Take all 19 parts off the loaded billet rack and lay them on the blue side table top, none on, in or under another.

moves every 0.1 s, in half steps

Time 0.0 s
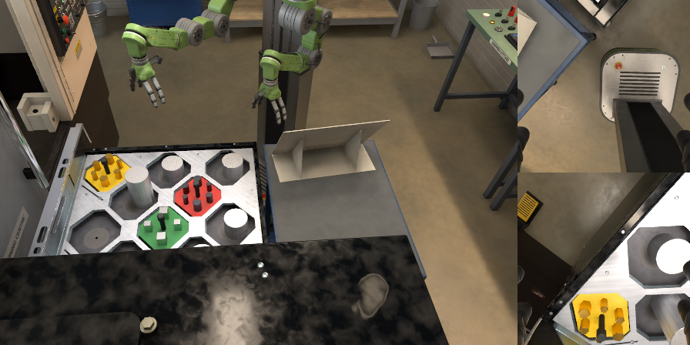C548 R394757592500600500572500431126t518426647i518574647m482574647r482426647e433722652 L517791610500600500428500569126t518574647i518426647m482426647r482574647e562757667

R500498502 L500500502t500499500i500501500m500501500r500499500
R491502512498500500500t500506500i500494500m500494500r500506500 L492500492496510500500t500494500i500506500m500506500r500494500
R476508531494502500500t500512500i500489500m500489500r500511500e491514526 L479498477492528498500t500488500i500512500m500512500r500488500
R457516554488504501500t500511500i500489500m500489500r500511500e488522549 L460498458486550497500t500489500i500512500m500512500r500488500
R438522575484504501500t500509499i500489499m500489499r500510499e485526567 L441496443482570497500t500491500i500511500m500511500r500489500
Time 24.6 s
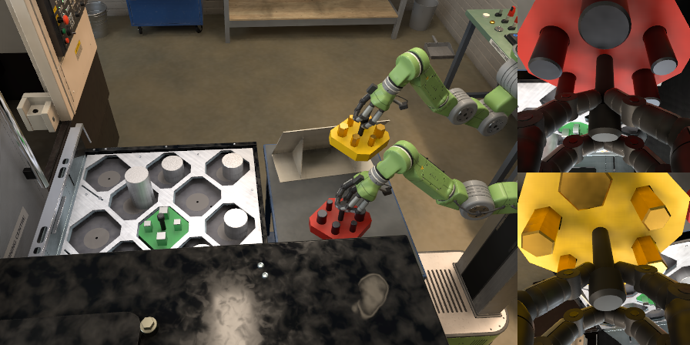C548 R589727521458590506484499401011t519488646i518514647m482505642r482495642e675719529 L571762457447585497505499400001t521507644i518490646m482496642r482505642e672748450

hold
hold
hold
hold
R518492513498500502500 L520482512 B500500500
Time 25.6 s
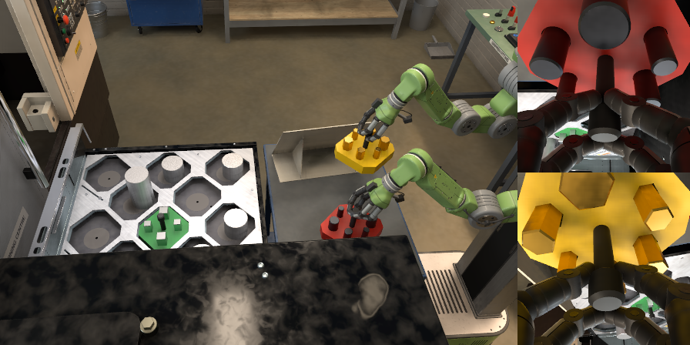C548 R595740517457590505487500401011t519488646i518515647m482505642r482495642e682731530 L582766453447585497505500400001t521507644i518490646m482496642r482505642e682755449

R550566506 L585508510
R547568508500496498500 L585510510
R546568506500494498500 L584512508
R544568503500494498500 L582516506
R544568501500494498500 L574524504
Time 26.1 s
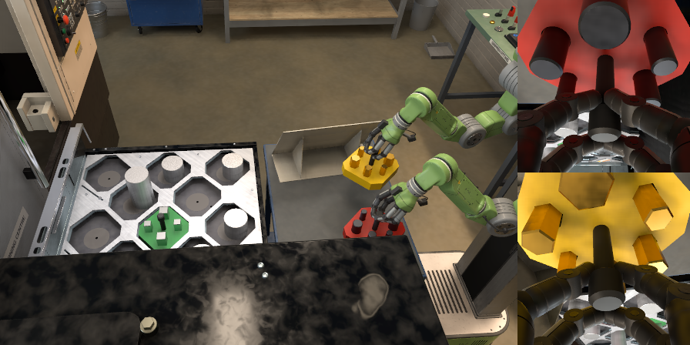C548 R605762518457590504492500400011t519488646i518515647m482505642r482495642e695749534 L603772455447585497505499400001t521507644i518490646m482496642r482505642e700764449

R542568501e544548514 L564534503e527510498
R534568502498496500500 L544548503
R524568502 L526558502
R516568503e523530508 L512558502e514510498
R510568502 L508552501
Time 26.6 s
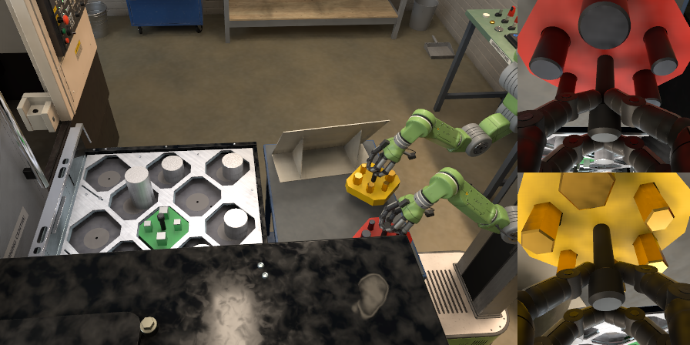C548 R611785518456590502495499400011t519488646i518515647m482505642r482495642e706762537 L611789456447585497505499400001t521507644i518490646m482496642r482505642e712772447

R508554501500500498500 L510538502
R510536500 L512522500
R512520500 L510508500
R512508500 L510502500
R508500501 L510500502
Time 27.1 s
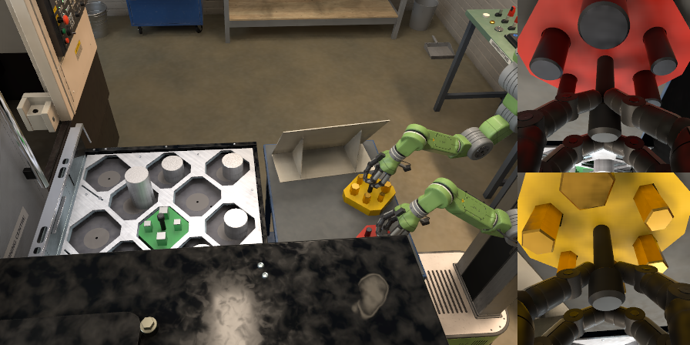C548 R611799518456590502495500400011t519488646i518514647m482505642r482495642e710767538 L611799456447585497505500400001t521507644i518490646m482496642r482505642e716774447

R508498501 L508498501
R506494501
hold
hold
R502506500t499524487i500464478m500474484r500526484 L504510501t498476484i500539470m500532476r500467476
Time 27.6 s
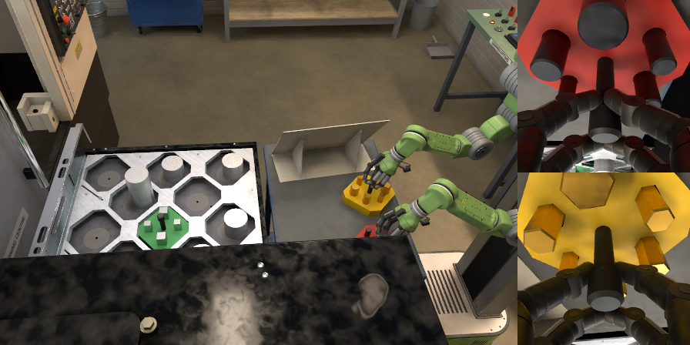C548 R612800518456590501495499400011t519488646i518514647m482505642r482495642e710768538 L611799456447585497505500400000t521507644i518491646m482496642r482505642e716774447

R502508500t500509497i500486495m500490496r500510496 Lt498487491i500526482m500520487r500479487
Rt500499500i500500501m500500501r500500501 L504510501t499510501i500498497m500492501r500508501
R504508501t500499500i500501500m500501500r500499500 Lt499528503i500475501m500470504r500529504
R504508501t500498500i500502500m500501499r500499499 Lt499531503i500470502m500468504r500531504
Rm500501499r500499499 Lt499524502i500472503r500527503
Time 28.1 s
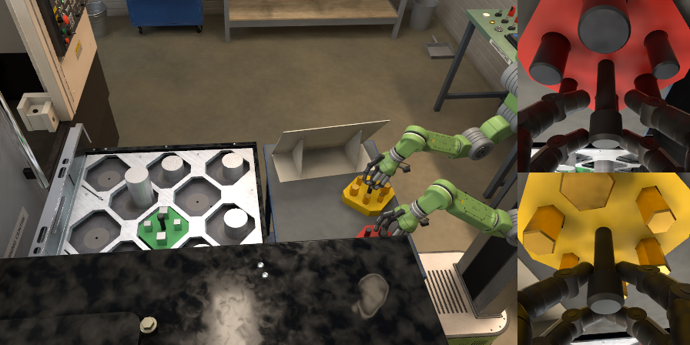C548 R611801518457590502495499400016t519485646i518517648m482507643r482493643e709768538 L611800456447585497505500400039t519530646i518474646m482475646r482525646e716775447

R504500501t500494499i500506499m500506500r500494500 L504498499t499508500i500488501r500512501
R504496501t499488500i500511499m500515503r500485503 Lt499500500i500497500
R504494501t499484500i500515499m500522503r500478503 L504494499
R504492501m500519503r500481503 L502494500
R502478500m500513502r500487502 L502486500
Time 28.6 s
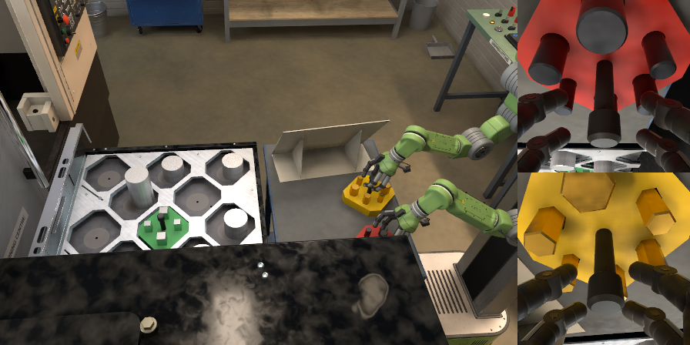C548 R612800518457590502495499400045t518469646i518530647m482526646r482474646e709768538 L612800456447585497505500400058t518537646i518463646m482463646r482537647e716775447

R502460500 L502476500
R500432498500498500500e483470495 L502458500e494494501
R501414494500494498500r500498500 L502440500e475490504
R496428485501484496500 L500428500
R490460474501472494500 L492428499500498498500
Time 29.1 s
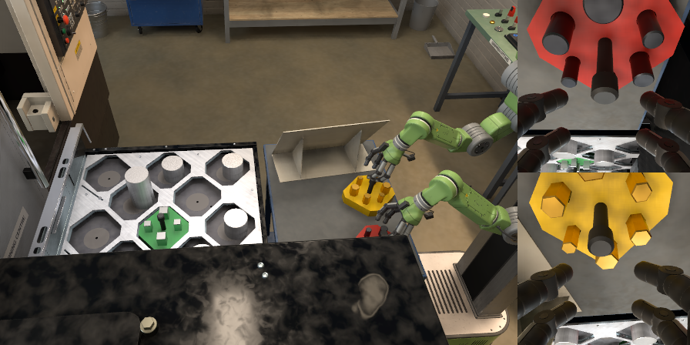C548 R611784517458591500500500400050t518468646i518533646m482532647r482467647e704761536 L612788456447585497505500400058t518537646i518463646m482463646r482537647e712772447

R487484467501466492500 L468442497500498490500
R485494467501464492500 L444462493501496484500
R485498467501462492500 L429484490501494480500
R487500467501464492500 L429506490501494480500
R491510468501464492500 L448530493502496486500
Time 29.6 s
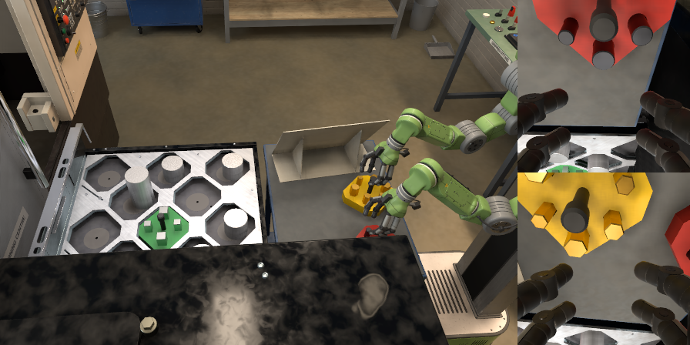C548 R607783508467594489533500406050t518468646i518533646m482532647r482467647e696756534 L597781454460591496509499400058t518537646i518463646m482463646r482537647e690760449

R493520470501468494500 L474546496501498494500
R497530481501480496500 L494542497500500498500
R503532492500492500500 L502526498
R504522499 L504514501
hold
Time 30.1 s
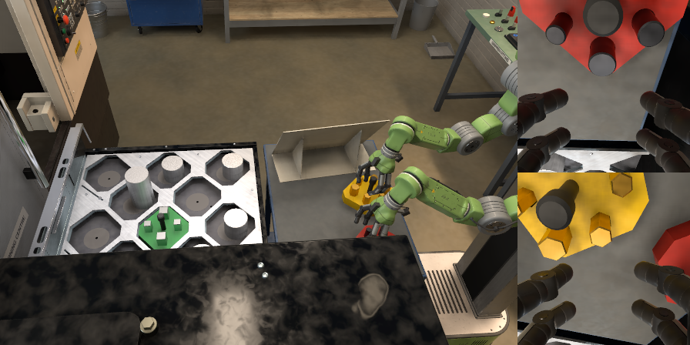C548 R606790503472595484548500412050t518468646i518533646m482532647r482467647e694757533 L594790453463593496510500400058t518537646i518463646m482463646r482537647e688761449

R502500502500500500500
hold
R500498500 L502498498
hold
R502504498t500502501i500497500m500497500r500503500 L502502500t500498500i500503500m500502500r500497499
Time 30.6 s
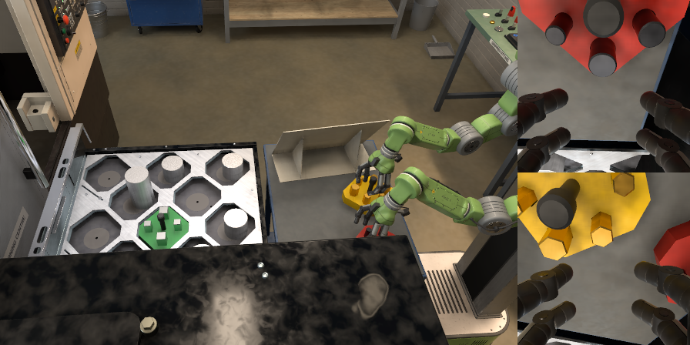C548 R606790503472595484548500412050t518468646i518533646m482532647r482467647e693757533 L594790453463593496510500400058t518537646i518463646m482463646r482537647e688761449

R502532500t500504501i500495500m500494500r500505500 L500530500t500495500i500505500m500505500r500495499
R502560500t500504500r500505500 L498560500r500495500
R500572500t500506500i500495500m500494500r500505500 L498572500t500495500i500505500m500504500r500496500
R500564500t500506500i500495500m500496500r500505500 L498562500t500495500i500505500m500504500r500496500
R502540500i500495500r500505500 L500540500t500495500i500505500m500504500r500495500
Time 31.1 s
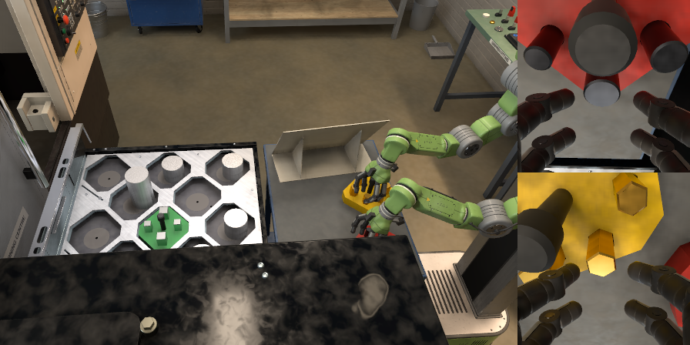C548 R605804503473595485548499412036t518474647i518527646m482525647r482473647e695762534 L593804453463593496510500400046t518531646i518469647m482468646r482532646e690765448

R502518500t500507498i500489498m500488497r500511497 L502518500m500504500
Rt500501500i500498500m500499500r500502500 Lt500493498i500512497m500511498r500489498
Rt500499500 Lt500499500i500501500m500501500r500499500
Lt500501501m500500501
R502498500500498500500
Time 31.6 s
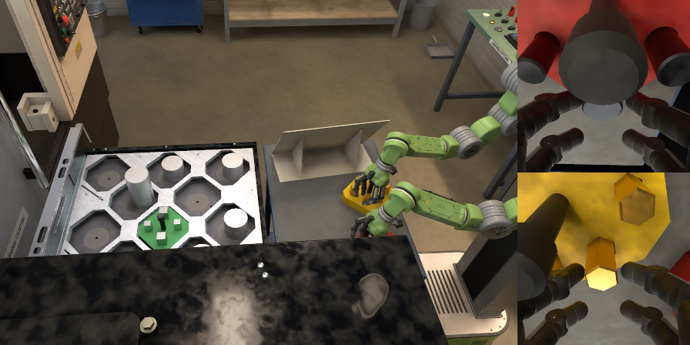C548 R606807503472595484548500412030t518477646i518523646m482522647r482477646e696763534 L593806453463593496510500400035t518526646i518474646m482474646r482526646e691766448

hold
hold
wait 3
R502498502 L502498502
hold
hold
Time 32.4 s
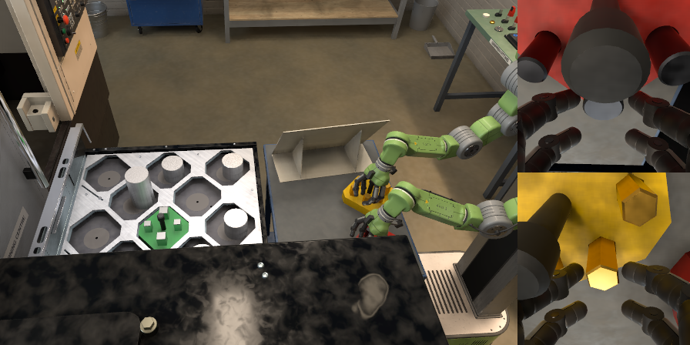C548 R605807503473595484548499412030t518477647i518523646m482523647r482477647e696763534 L593806453463593496510500400038t518527647i518473646m482473647r482527646e691766448

hold
Rt500505500i500495500m500494500r500506500 Lt500494500i500505500m500506500r500495501
Rt500511500i500489500m500488500r500511500 Lt500488500i500511500m500512500r500490501
Rt500512500i500488500m500488500r500512500 Lt500487500i500512500m500513500r500488500
Rt500502499i500496499m500496498r500504499 Lt500493500i500505500m500512500r500487500
Rt500507496i500487494m500491495r500509495 Lt500495497i500507497m500504498r500496498
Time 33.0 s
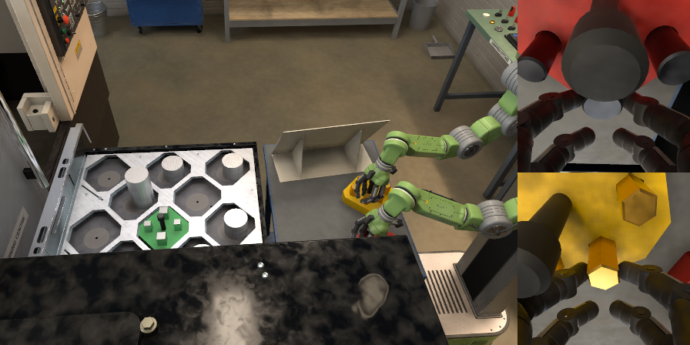C548 R606806503473595484548499413021t518482647i518518647m482512646r482487646e696763534 L593806453463593496510500400028t518520648i518476648m482486647r482515647e691766448

Rt500514493i500478489m500484491r500516491 Lt500488494i500517493m500510494r500490494
Rt500517493i500477489m500482491r500518491 Lt500482492i500526489m500517490r500483490
Rt500519492i500475489m500485493r500514493 Lt500481492i500527489
R504490501m500487494r500513494 L504490501t500480492i500528489m500511495r500488495
R504474501 L504478501
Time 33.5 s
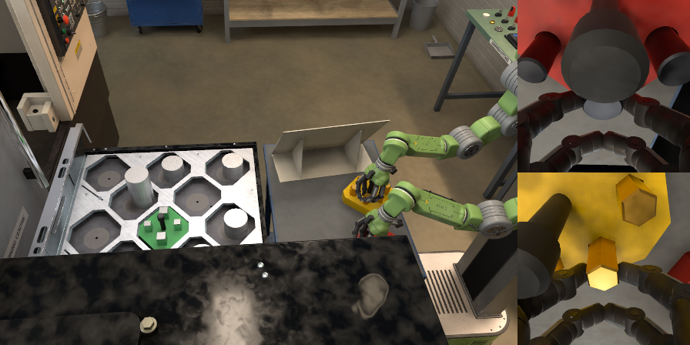C548 R606806503473595484548499412018t518483646i518517646m482505642r482494642e696763534 L593806453463593496510500400026t518520647i518478647m482495642r482506641e691766448

R502448500 L502456500
R500424500 L502432500
R481418503 L493420493500496500500
R453434504500498500500 L477424480500490500500
R426460508500496500500 L457450466500482500500
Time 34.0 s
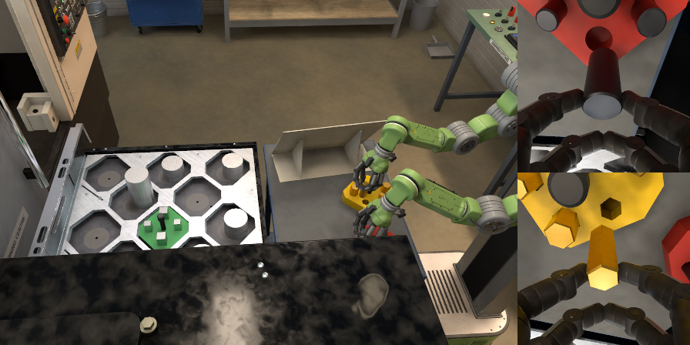C548 R599789504472595484549500413018t518483646i518517646m482505642r482494642e689756533 L589789451462592494514500401026t518519647i518478647m482494642r482506642e686760448

R411486509500496500500 L443486456500476500500
R417514508500496500500 L448522461500476500500
R440544506 L468552474500480500500
R469564505 L492566488500486500500
R493570503 L505562497500492502500
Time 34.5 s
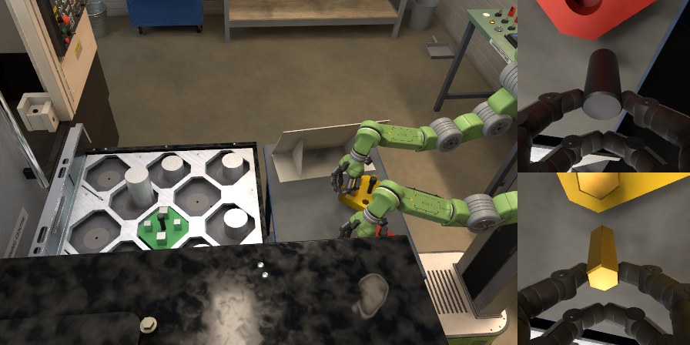C548 R582800506474595483551499414018t518483646i518517646m482505642r482494642e674751532 L579801443465593488532500405026t518519647i518478647m482494642r482506642e677756447

R506560503 L508546501500496502500
R506540501 L508532501
R502520500 L504516501
R502508500
hold
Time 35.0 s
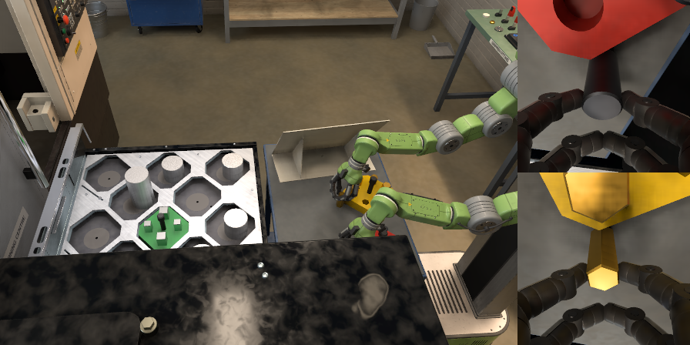C548 R582808506473595483551499414018t518483646i518517646m482505642r482494642e675755532 L579807443465593488533500405026t518519647i518478647m482494642r482506642e679759447

hold
hold
hold
R504498501t500513495i500481492m500490495r500510495 L504500501t500486495i500522492m500508496r500492496
R502500500t500505499i500493498m500497499r500503499 Lt500495499i500508498m500503499r500497499
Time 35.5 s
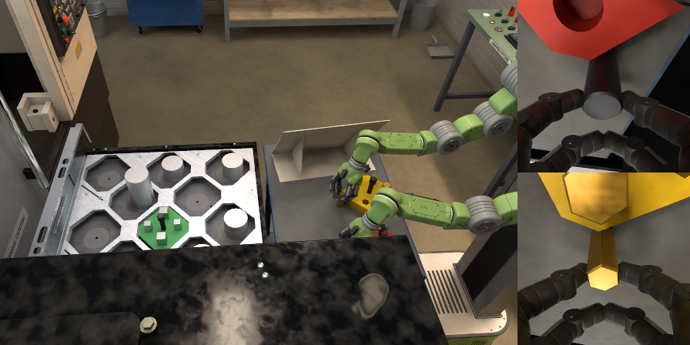C548 R582808506473595483551500414019t518483646i518517646m482505643r482494642e675755532 L579808443465593488533500405026t518520647i518477647m482494642r482506642e679759447

R502500500t500499500i500501500m500501500r500499500 L502500500t500501500i500499500m500499500r500501500
Rt500499500i500501500m500501500r500499500 Lt500501500m500499500r500501500
Rt500498500i500502500m500502500r500498500 Lt500501499i500498500m500498500r500502500
R504498501t500498500i500502500m500502500r500498500 L504496501t500502500i500498500m500498500r500502500
R504486501t500495500i500505500m500508501r500492501 L506480499500498500500t500505499i500494499m500492501r500508501
R508470503t500490500i500510500m500517503r500483503 L512464500500496500500t500510500i500490500m500482503r500518503
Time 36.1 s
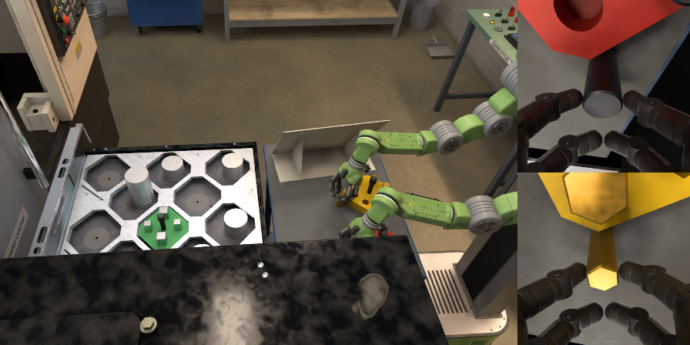C548 R582807506473595483551499414027t518479647i518521647m482509643r482490643e675755532 L580806443465593487533500406034t518524647i518474647m482490643r482510642e679759447

R524450514500498502500t500485500i500515500m500523503r500477503e517492509 L539450496500486498500t500511500i500489500m500478504r500522504e510508502
R542440525497498506500m500521502r500480502e515496507 L570444496501476494500t500507500i500494500m500482503r500518503e526512502
R557440534495498507500r500487501 L590446495503470492500i500499500r500511502
R561448537495498507500 L590452493503470492500m500495501
R550464531r500497501 L574466492503476492500m500497500r500503500
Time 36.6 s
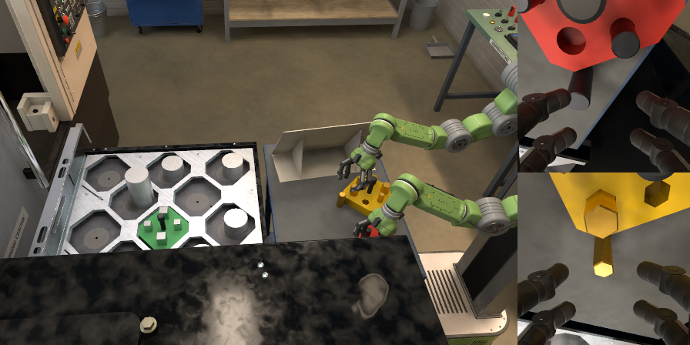C548 R593793512468593480553500415056t518464647i518536647m482534646r482466646e686757536 L597793441471594483551500414052t518534647i518465647m482468647r482532647e688761447

R531476519500500502500 L547478496503482494500
R513490508500500500500m500501501r500499500 L521490495
L507498497501496496500
R500498500
L502498500
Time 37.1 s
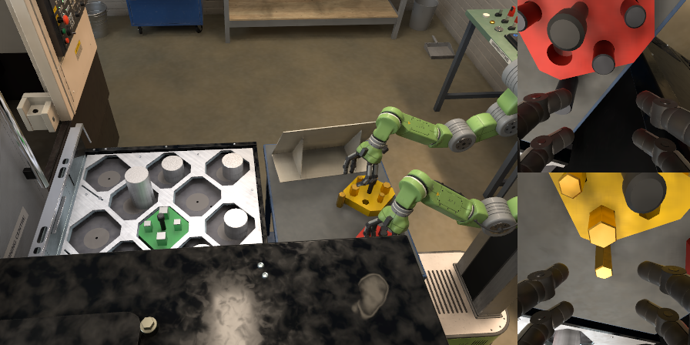C548 R596790514468592480553500415056t518464647i518536647m482536647r482465647e689757538 L603790440475595482558500419052t518534647i518466647m482466646r482534646e690761447

hold
hold
R504498501 L504498501
R504498501 L504498501
hold
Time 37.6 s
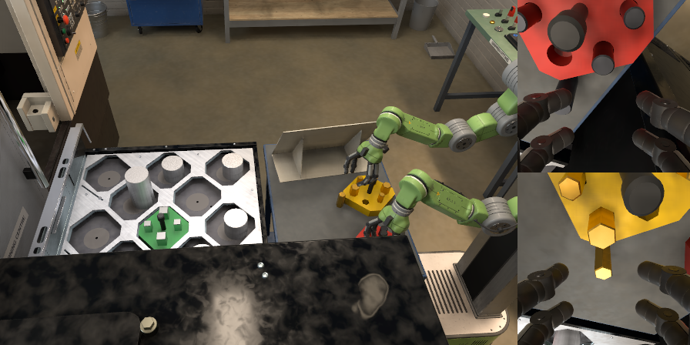C548 R597790515468592480553500415056t518464647i518536647m482536647r482465647e689757538 L603790441475595482558500419052t518534647i518466647m482466646r482534646e690761447

hold
R500530498t500503500i500497500m500497500r500503500 L502530502t500497500i500503500m500503500r500497500
R500562498t500506500i500495500m500495500r500505500 L504560503t500495500i500505500m500505500r500495500
R500574498i500495500m500494500 L504572501t500495500i500505500
R500562498t500506500i500495500m500494500r500505500 L502562500t500495500i500506500m500505500r500495500
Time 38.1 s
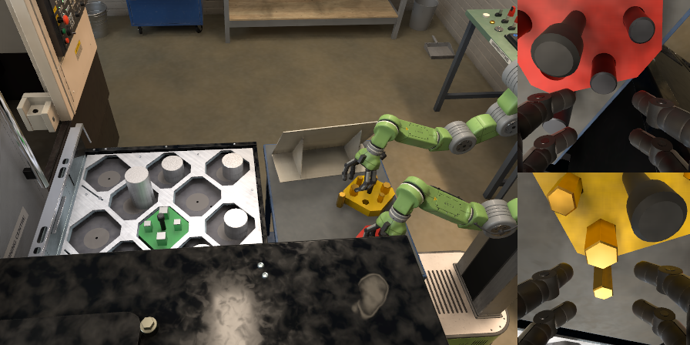C548 R596800514468593480553500415048t518469647i518532647m482532647r482468647e691761538 L604800441475595482558499419044t518530647i518470647m482470646r482530647e692764447

R500540498t500505500i500494500m500495500r500505500 L502542500t500495500i500506500m500505500r500495500
R502518500t500504499i500495499m500495499r500505499 L504518501m500505500r500495500
R504506501t500510497i500486496m500486496r500513496 L504504501t500495499i500507498m500507499r500493499
Rt500501500i500499500m500499500r500501500 Lt500499500i500501500m500501500r500498500
R502498500
